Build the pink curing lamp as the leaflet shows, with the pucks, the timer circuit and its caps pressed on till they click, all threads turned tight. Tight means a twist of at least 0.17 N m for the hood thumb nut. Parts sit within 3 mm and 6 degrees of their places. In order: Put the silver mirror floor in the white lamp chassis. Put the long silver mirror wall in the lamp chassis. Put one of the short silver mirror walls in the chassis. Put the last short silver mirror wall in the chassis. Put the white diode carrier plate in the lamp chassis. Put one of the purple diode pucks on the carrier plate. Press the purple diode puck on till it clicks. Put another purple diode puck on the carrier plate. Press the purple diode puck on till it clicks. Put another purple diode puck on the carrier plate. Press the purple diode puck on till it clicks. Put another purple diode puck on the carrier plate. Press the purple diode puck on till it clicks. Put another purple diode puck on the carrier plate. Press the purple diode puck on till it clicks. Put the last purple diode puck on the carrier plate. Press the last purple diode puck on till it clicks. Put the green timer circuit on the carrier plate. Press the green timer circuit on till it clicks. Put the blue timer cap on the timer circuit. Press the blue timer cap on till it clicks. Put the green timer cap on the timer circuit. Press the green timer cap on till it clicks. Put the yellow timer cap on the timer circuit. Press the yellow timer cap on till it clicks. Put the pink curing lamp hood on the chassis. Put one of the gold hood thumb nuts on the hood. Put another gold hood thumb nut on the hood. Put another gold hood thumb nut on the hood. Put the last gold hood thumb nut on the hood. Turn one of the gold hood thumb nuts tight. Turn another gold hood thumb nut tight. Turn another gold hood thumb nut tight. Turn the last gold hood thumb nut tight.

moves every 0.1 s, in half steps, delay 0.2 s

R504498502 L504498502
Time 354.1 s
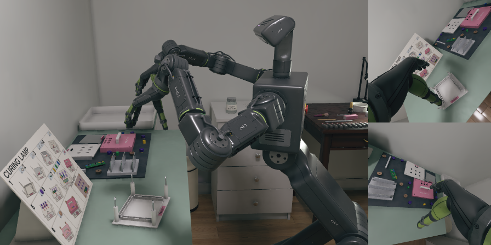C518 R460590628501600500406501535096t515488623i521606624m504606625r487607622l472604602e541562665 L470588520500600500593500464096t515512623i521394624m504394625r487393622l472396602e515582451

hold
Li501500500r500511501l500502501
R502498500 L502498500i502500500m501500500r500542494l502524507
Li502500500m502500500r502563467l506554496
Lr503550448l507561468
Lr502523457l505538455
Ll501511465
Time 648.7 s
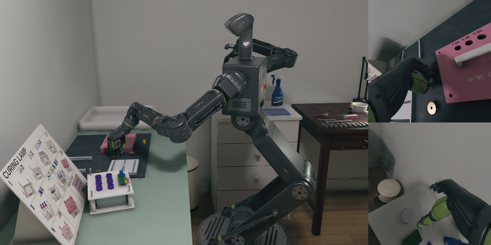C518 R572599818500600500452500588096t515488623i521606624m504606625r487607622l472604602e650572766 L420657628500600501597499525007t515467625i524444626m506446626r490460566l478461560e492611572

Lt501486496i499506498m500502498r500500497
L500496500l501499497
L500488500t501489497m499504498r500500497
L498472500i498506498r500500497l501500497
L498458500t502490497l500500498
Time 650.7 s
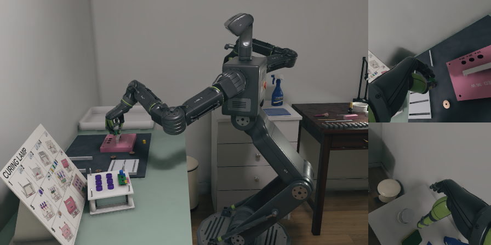C518 R571599818500600500452500588096t515488623i521606624m504606625r487607622l472604602e650572766 L420632626500600501597500525005t514465625i524444626m506445625r490458556l478459551e489602571

L522500404
L525498392
L526498388
L526498388
L526498388500498500500
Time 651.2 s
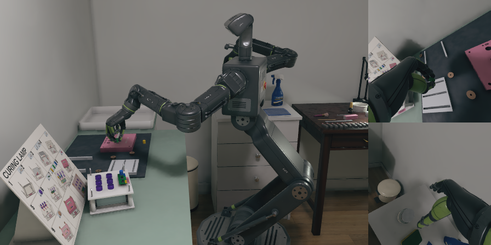C518 R571599818500600500452500588096t515488623i521606624m504606625r487607622l472604602e650572766 L426632599500600501597500525005t514465625i524444626m506445625r490458556l478459551e507590552

L526498388
L526498386
L526498386e563420487
L526500388e557440493
L526500390
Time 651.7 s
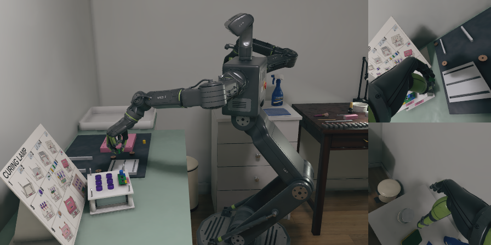C518 R572599818500600500452500588096t515488623i521606624m504606625r487607622l472604602e650572766 L434632568500600501597500526005t514465625i524444626m506445625r490458556l478459551e526566543

L523500392
L520498403
L517500419
L513506443
L507508464t501490497i499507498r500499500
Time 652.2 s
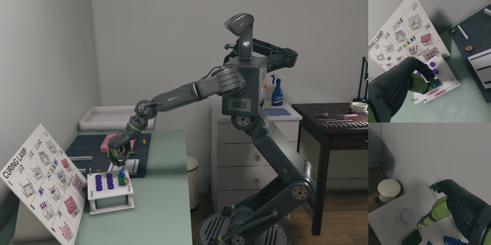C518 R572599817500600500452500588096t515488623i521606624m504606625r487607622l472604602e650572766 L440632540500600501597500526005t514465625i524444626m506445625r490458556l478459551e535557543

L503506484
hold
hold
hold
hold
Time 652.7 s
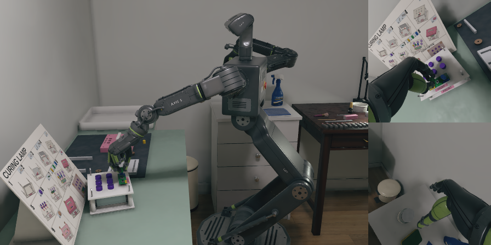C518 R571599818500600500452500588096t515488623i521606624m504606625r487607622l472604602e650572766 L441634535500600501597500526005t514465625i524444626m506445625r490457556l478459551e536558543

hold
L498500502
L498500504
hold
L498498504
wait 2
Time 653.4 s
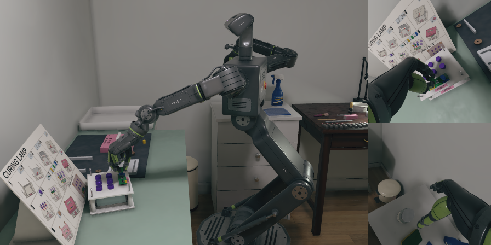C518 R572599818500600500452500588096t515488623i521606624m504606625r487607622l472604602e650572766 L441634535500600501597500526005t514465625i524444626m506445625r490457556l478459551e536558543

L498508502
L498516502
L498516502
L498514502
hold
L498502502500500502500
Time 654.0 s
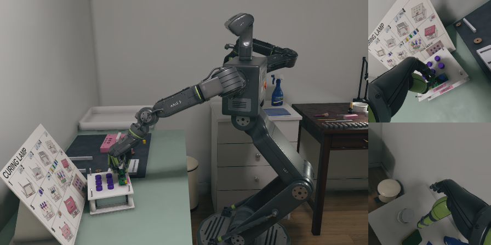C518 R572599818500600500452500588096t515488623i521606624m504606625r487607622l472604602e650572766 L441637536500600501597500526005t514465625i524444626m506445625r490457556l478459551e535559543

hold
L500500502
hold
hold
hold
